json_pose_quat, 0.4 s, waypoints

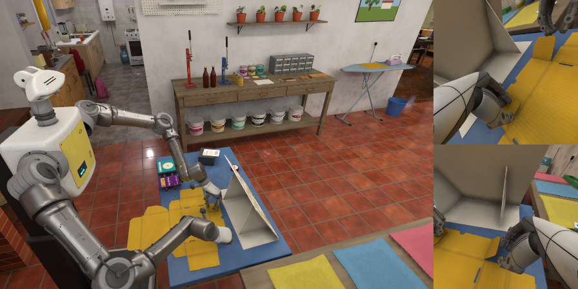R 675 -168 852, -14 42 -90, 99 -2 -17, 19, tips 16 33 134, 26 66 135, 6 69 135, -11 69 131. L 663 69 807, -13 -5 -99, -93 34 11, 19, tips 16 -33 134, 25 -67 135, 6 -69 136, -11 -69 131. Base. Camera 569 -868 1821, 11 83 -54, 99 -13 0
{"right": {"position": [0.675, -0.168, 0.852], "rotation": [0.207, -0.709, -0.668, -0.093], "gripper": 0.019, "thumb": [0.016, 0.033, 0.134], "index": [0.026, 0.066, 0.135], "middle": [0.006, 0.069, 0.135], "ring": [-0.011, 0.069, 0.131]}, "left": {"position": [0.663, 0.069, 0.807], "rotation": [0.067, 0.572, -0.817, -0.019], "gripper": 0.019, "thumb": [0.016, -0.033, 0.134], "index": [0.025, -0.067, 0.135], "middle": [0.006, -0.069, 0.136], "ring": [-0.011, -0.069, 0.131]}, "base": [0.000, 0.000, 0.000]}

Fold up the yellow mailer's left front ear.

{"right": {"position": [0.674, -0.145, 0.853], "rotation": [0.174, -0.674, -0.717, -0.038], "gripper": 0.024, "thumb": [0.016, 0.032, 0.134], "index": [0.027, 0.077, 0.138]}, "left": {"position": [0.661, 0.068, 0.800], "rotation": [0.071, 0.571, -0.817, -0.025], "gripper": 0.034, "thumb": [0.015, -0.033, 0.134], "index": [0.030, -0.094, 0.138], "middle": [0.006, -0.070, 0.136]}, "base": [0.000, 0.000, -0.001]}
